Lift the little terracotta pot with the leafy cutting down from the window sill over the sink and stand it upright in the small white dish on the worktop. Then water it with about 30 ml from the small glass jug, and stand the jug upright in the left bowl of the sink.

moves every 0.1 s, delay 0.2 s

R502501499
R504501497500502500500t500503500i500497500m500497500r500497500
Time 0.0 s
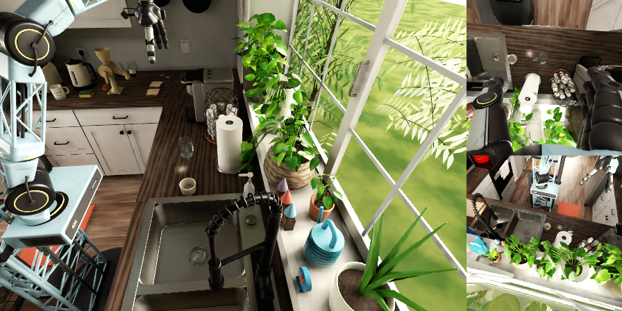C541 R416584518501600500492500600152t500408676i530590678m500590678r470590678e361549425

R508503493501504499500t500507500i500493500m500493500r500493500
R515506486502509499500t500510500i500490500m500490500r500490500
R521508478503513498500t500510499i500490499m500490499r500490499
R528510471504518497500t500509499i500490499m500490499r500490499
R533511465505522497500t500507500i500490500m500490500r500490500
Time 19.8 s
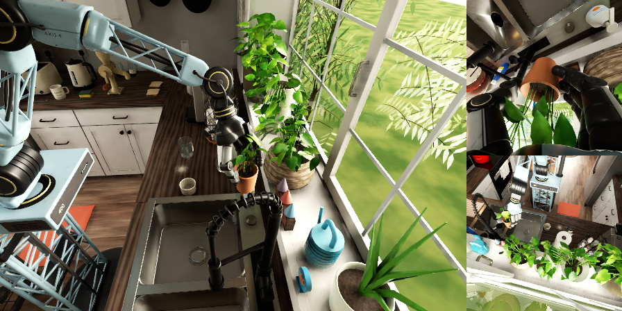C541 R507633387529591469554511583069t500445675i530522677m500538678r470554679e387530396

R478521525499529501500
R479521524499529502500
R479522524499529502500
R480521524500529501500i500494499r500499499
R479521525500529501500
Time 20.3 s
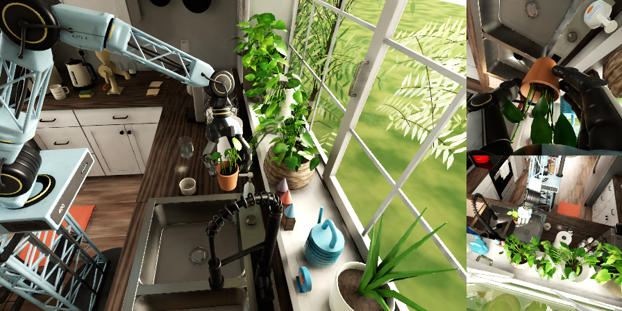C541 R494644399508591459589512544069t500445675i530522677m500538678r470554679e391535409

R479521524500529501500
R479521524500529501500
R479521523500529501500
R478520522500529501500
R478521522500528502500
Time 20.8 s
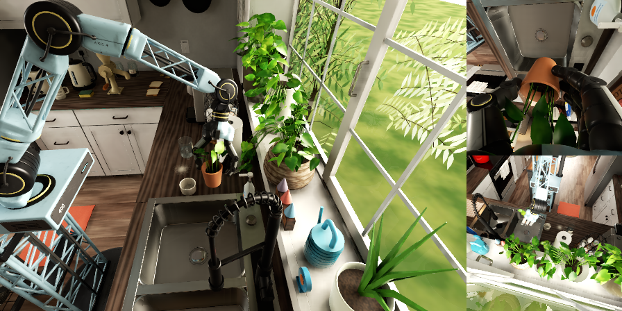C541 R481655412486591460599512493069t500445675i530522678m500538678r470554678e397541418

R479521523500528501500
R479521522500529501500
R478521522500529501500
R478521522500529501500
R478520522500529501500
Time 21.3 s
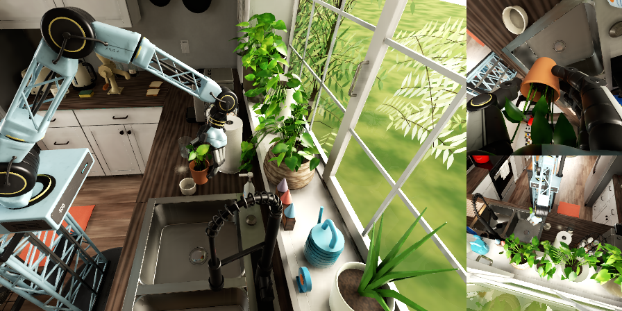C541 R469665424468591473582512443069t500445675i530522678m500538678r470554678e400545423

R477520521500529501500
R477520521501529500500
R477520521501528500500
R478520521500528501500
R478519521500528501500
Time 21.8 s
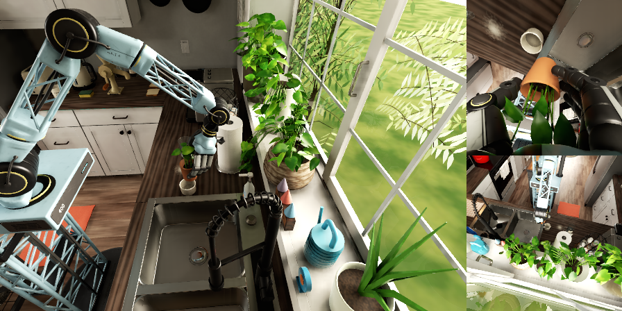C541 R455676436458590493541512410069t500445675i530522678m500538678r470554678e399546426

R481517518500525500500
R484514515501520500500
R489510511501514500500
R494507507500509500500
R498503503500504500500
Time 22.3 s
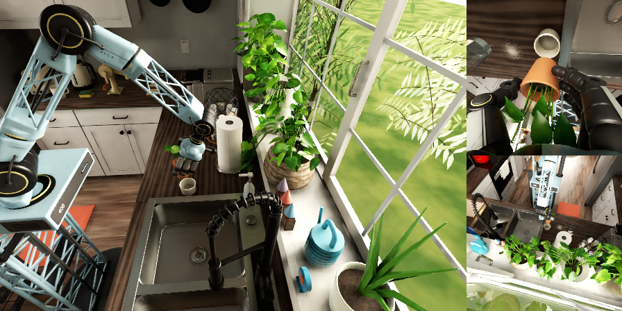C541 R444685446459590513496512401069t500445675i530522678m500538678r470554678e397544427

hold
hold
hold
R502501500
hold
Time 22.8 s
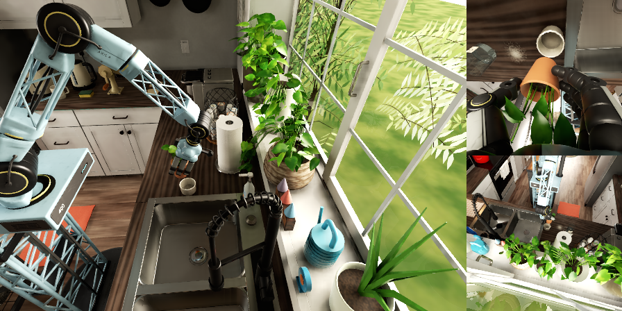C541 R441687448460590516488513402069t500445675i530522678m500538678r470554678e396543427

hold
R501501500
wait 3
R505507499
R508515498
R512524497500501500500
R514529497
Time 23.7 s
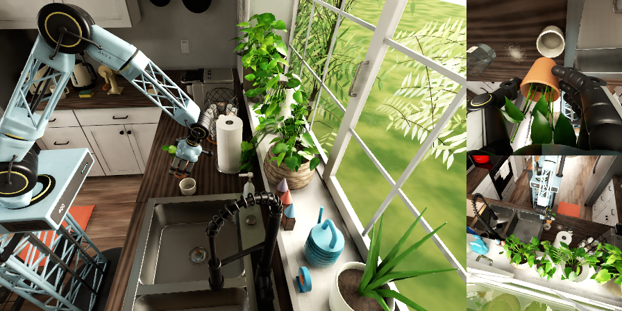C541 R442688448461590516488513402069t500445675i530522678m500538678r470554678e396544427

R511529497
R507526498
R504524499
R502522500
R502520500
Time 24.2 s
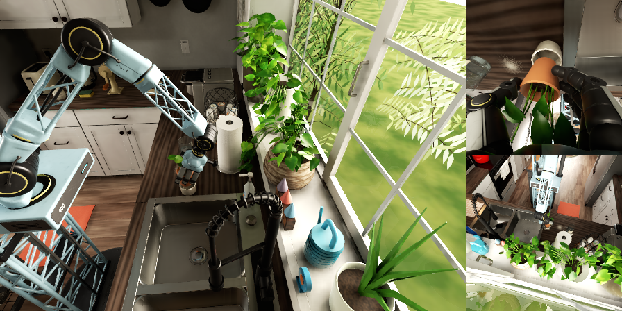C541 R446702447460590516487512402069t500445675i530522678m500538678r470554678e406553429

R502517500
R501513500
R501511500
hold
R502503500
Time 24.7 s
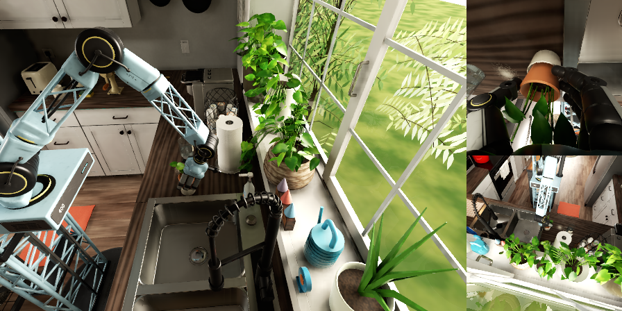C541 R446711447461590516487512402069t500445675i530522678m500538678r470554678e410558430

hold
Ri500496499
R501503500t500511500i500497500m500492499
R501504500t500504500i500499500m500497500
Rt500499500i500501500m500501500r500501500
hold
R501504500i500502501m500501500r500502500
Rt500501500i500503501m500501500r500502500
Rt500499500i500505501m500503500r500504500
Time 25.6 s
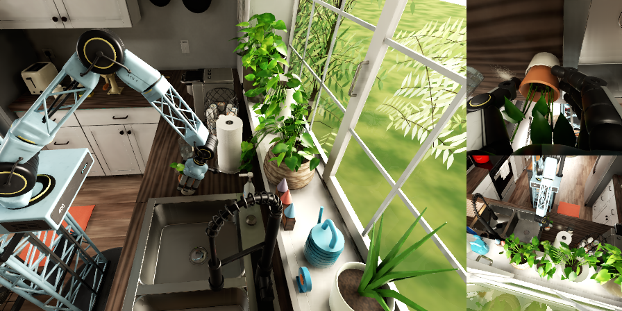C541 R447713447461591516487512402074t500442675i530520676m500539678r470554678e411559431

Rt500495500i500513501m500509500r500508500
Rt500491501i500521502m500515500r500512500
Rt500487500i500530501m500517500r500515499
Rt500484500i500525501m500516500r500517499
Rt500486499i500519500r500514499
Rt500497500i500513500m500506500
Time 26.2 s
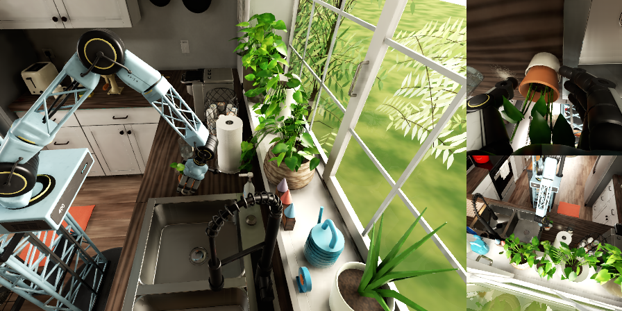C541 R446713446461591516488512402096t500434676i530540678m500553678r470567678e411559431

Rt500504500i500510500r500503500
R502501500t500507500i500506500r500499500
R505495500r500497501
R508488499t500504501r500496501
R510482497t500503501r500494501
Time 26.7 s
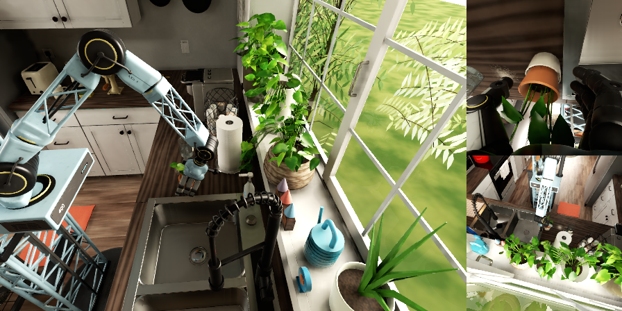C541 R446713447461590517487513402113t500427675i530563678m500563678r470580677e411559431

R511478496t500504500r500493500
R515472495r500494500
R518466494r500495500
R519462492t500501500
R520461492r500497500
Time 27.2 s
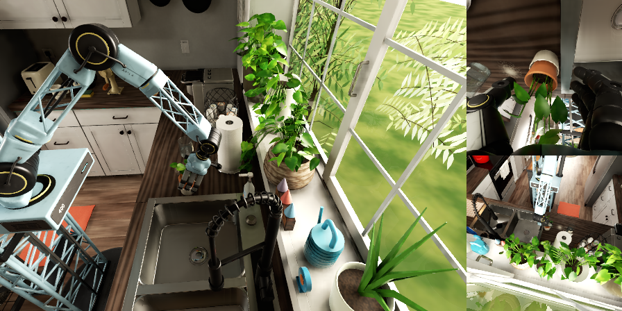C541 R451702445461591517487513402107t500433676i530563678m500564678r470572678e408555428

R519464493r500497500
R517469494r500497500
R512478495r500497500
R508486497r500497500
R504494499r500497500
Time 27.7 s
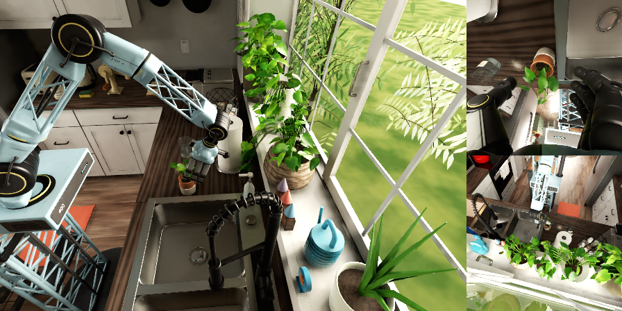C541 R460682441461591517487513402107t500433676i530563678m500564678r470567678e403548424

R503499500
hold
hold
R500500504500497500500t500502500i500499500m500499500r500497500
R497499510499492501500r500498500
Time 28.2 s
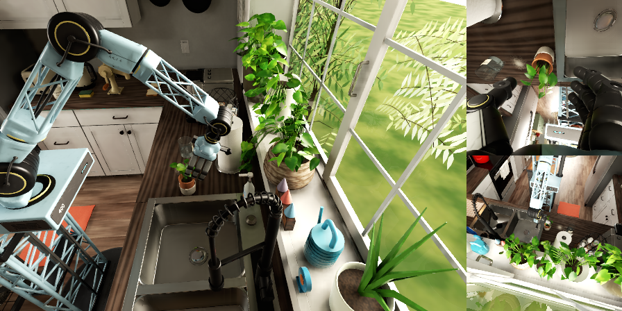C541 R462678441461591517487513402107t500433676i530563678m500564678r470564678e403547423

R493496519497486502500t500508500i500496500m500496500r500495500
R490494526496481502500t500502500i500498500m500498500r500499500
R487491533496476502500t500505500i500497500m500497500r500496500
R484490538495472503500t500499500i500501500m500499500r500501500
R482489541494469504500i500501500m500500499
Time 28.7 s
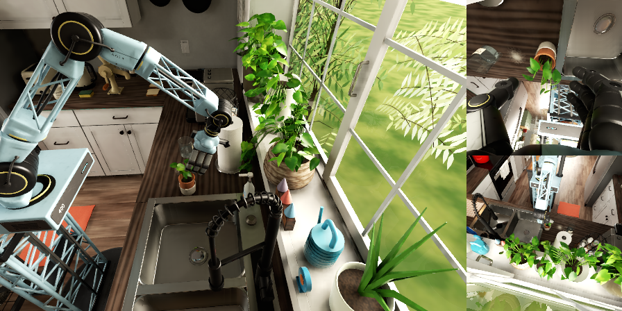C541 R458676447457590506505509401100t500438676i530561678m500561678r470560678e401548428

R482490542494469504500i500501500m500501500
R481492541494469503500
R481494539494469503500
R481496538494470503500
R481500538494470503500
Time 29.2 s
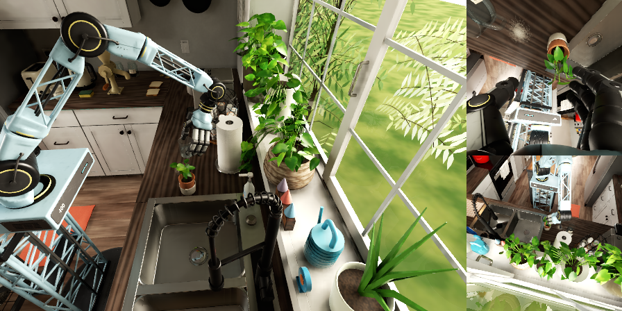C541 R448670468458587473556502417101t500437676i530561678m500561678r470561678e395551443

R482505538494469502500
R481508538494469501500
R481511537494470500500
R481515535494470500500
R481520533494469500500
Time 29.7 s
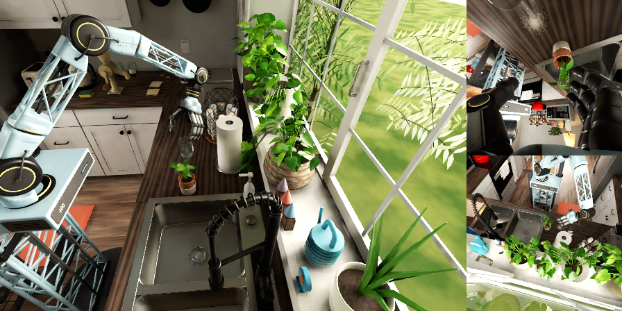C541 R438670488478581445592498460101t500437676i530561678m500561678r470561678e386555459

R481523533495469499500
R481526533495469498500
R481527532495469498500
R481529532495469499500
R482529532495469499500
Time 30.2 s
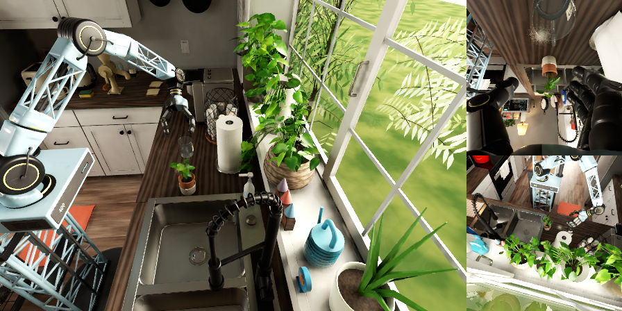C541 R429679506514574434599496515101t500437676i530561678m500561678r470561678e373561474

R482528530495469498500
R482527529496471498500
R484524524497475499500
R489519519498479499500
R494513512499486499500
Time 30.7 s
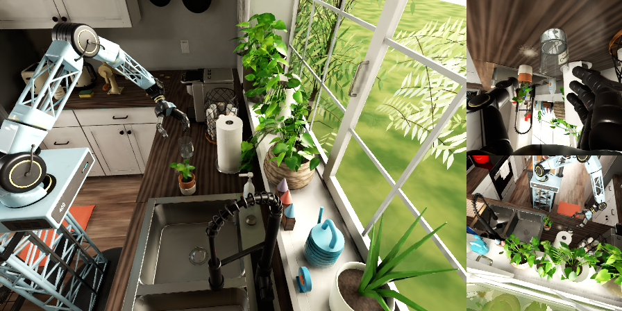C541 R419693523550567444576498565101t500437676i530561678m500561678r470561678e359567485

R496509507499491499500
hold
hold
hold
hold
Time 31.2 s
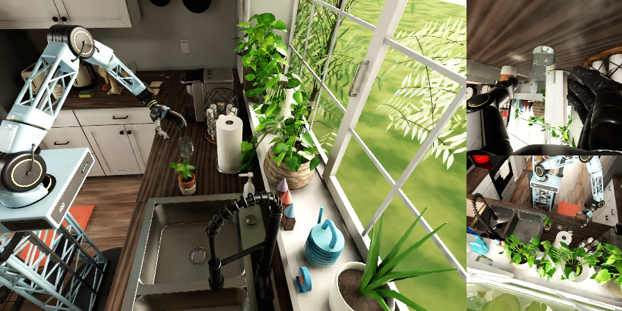C541 R415699530563564455558500581101t500437676i530561678m500561678r470561678e353569489

hold
hold
R501501498
hold
hold
hold
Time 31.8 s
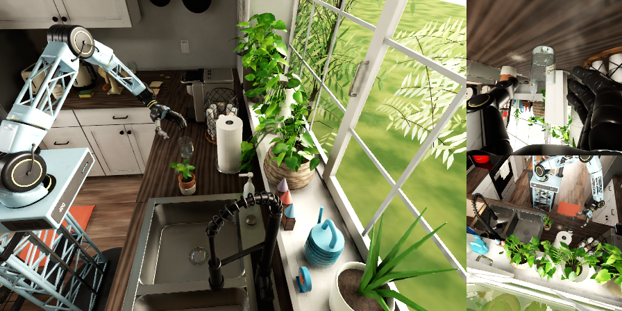C541 R415699530563564456558500581101t500437676i530561678m500561678r470561678e353568489

R502505495500495501500
R504509490500490501500
R505513484500486500500
R507515481501484500500
R511518482501487500500
R515520485500492501500
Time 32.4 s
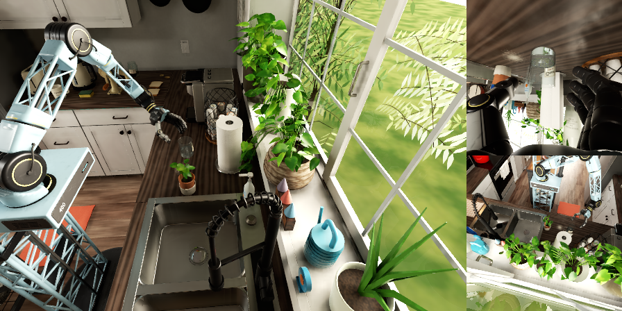C541 R416702527567564463548500588101t500437676i530561678m500561678r470561678e351566487

R521522490500496501500
R523523493
R520519494
R516514493
R512510493
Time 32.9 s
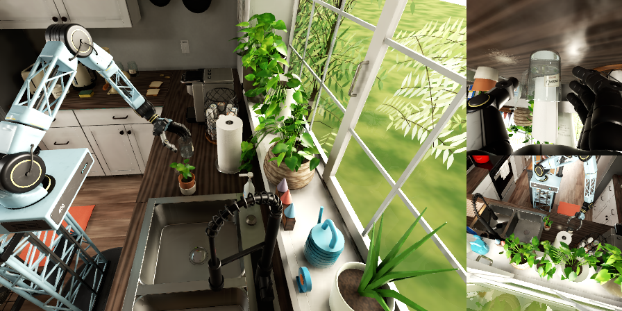C541 R424712520571565473535500594101t500437676i530561678m500561678r470561678e353568488

R509508493
R506505496
R503503499
hold
Rt500502500i500498500m500498500r500498500
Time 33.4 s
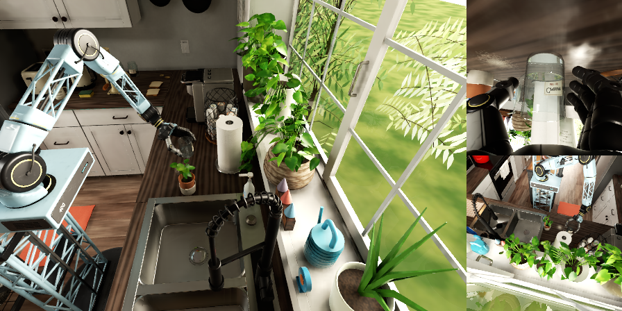C541 R430717517571565473535500594101t500437676i530561678m500561678r470561678e356572490

Rt500505500i500495500m500495500r500494500
Rt500505500
Ri500495500m500495500r500494500
Ri500495500m500495500r500494500
Ri500495500m500495500r500494500
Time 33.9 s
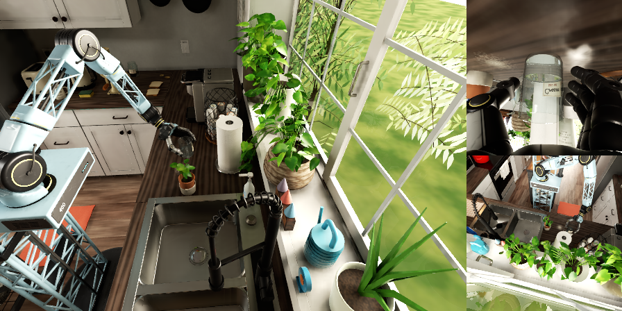C541 R430718518571565473535500594094t500440676i530558678m500558678r470557678e356572490

Rt500502500i500495500m500495500r500495500
Rt500503500i500495500m500495500r500495500
Rt500504500i500495500m500495500r500495500
Rt500505500i500495500m500495500r500495500
Rt500505500i500495500m500495500r500495500
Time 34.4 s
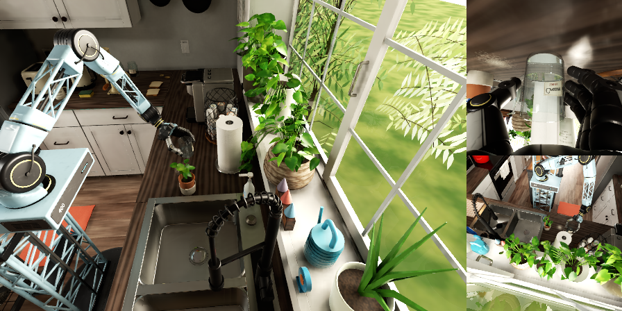C541 R430717518571565473535500594085t500443676i530551678m500551678r470549678e356572490

Rt500505500i500495500m500495500r500495500
Rt500505500i500495500m500495500r500495500
Rt500505500i500495500m500499500r500495500
Rt500500501i500495500r500501500
Rt500499500i500499500r500501500
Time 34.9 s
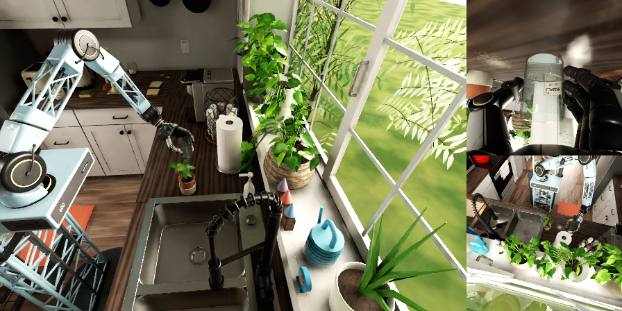C541 R430717518571565473535500594074t500449676i530544678m500546678r470543678e356572490

Rt500511498i500496499m500494499r500495499
Rt500523496i500491498m500489498r500488498
Rt500531493i500486497m500484497r500484497
Rm500484498
Rt500530494i500484498m500483498r500484498
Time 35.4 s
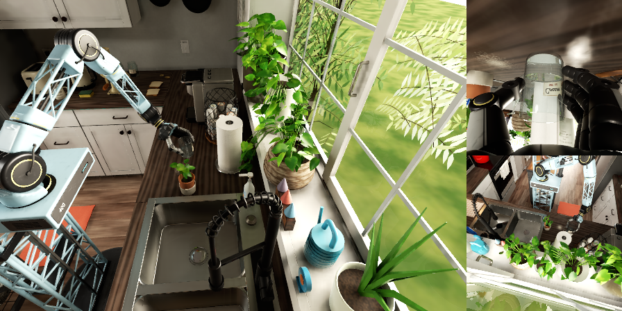C541 R430717518571565473535500594071t500451676i530541678m500545678r470541678e356572490

hold
Ri500484497
hold
hold
hold
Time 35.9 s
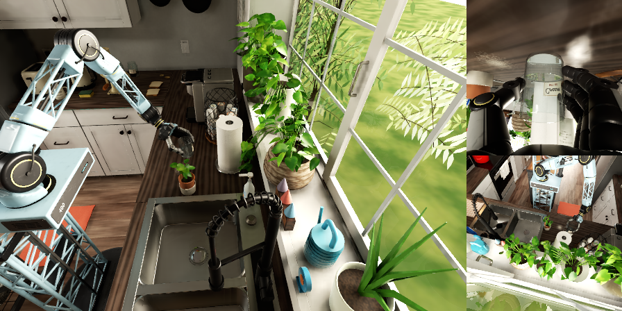C541 R430717518571565473535500594070t500452675i530540678m500544678r470540678e356572490

hold
R500501500
hold
hold
hold
R501494500
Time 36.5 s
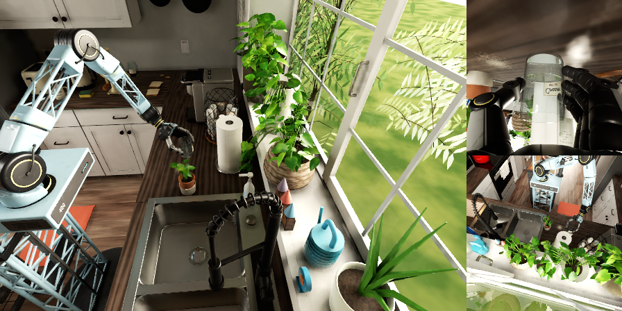C541 R430717518571565473535500594070t500451675i530540678m500544678r470540678e356572490

R501486499
R499479496501500501500
R496475491502501504500
R491478481503503509500
R487486471505504513500
